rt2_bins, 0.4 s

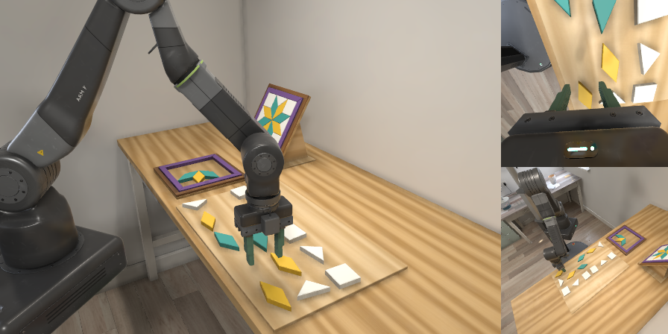R 242 -441 80, 1 0 -100, 71 -70 0, 54. Base. Camera -387 -709 584, 83 39 -40, 41 -91 -4

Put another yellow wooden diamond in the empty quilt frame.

0 100 103 109 128 128 106 129 128 128 128
